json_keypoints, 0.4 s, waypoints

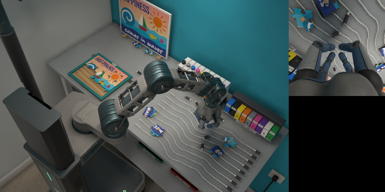R 403 -441 67, 0 1 -100, -1 100 1, 22, tips 0 -20 157, 21 0 157, 0 21 157, -20 0 157. Base. Camera -429 -682 1270, 51 37 -77, 60 -80 1
{"arm": {"points": [403.6, -441.6, 187.1, 403.2, -461.9, 67.0, 402.9, -419.9, 67.3], "thumb": [0.0, -20.1, 157.1], "index": [20.9, 0.0, 157.4], "middle": [0.0, 21.0, 157.4], "ring": [-20.3, 0.0, 157.2]}, "base": [0.0, 0.0, 0.000]}

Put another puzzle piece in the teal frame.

{"arm": {"points": [415.3, -574.9, 179.1, 412.7, -595.9, 59.1, 418.3, -553.6, 59.2], "thumb": [0.0, -19.5, 157.2], "index": [20.8, 0.0, 157.5], "middle": [0.0, 20.9, 157.4], "ring": [-19.9, 0.0, 157.2]}, "base": [0.1, 0.0, 0.000]}
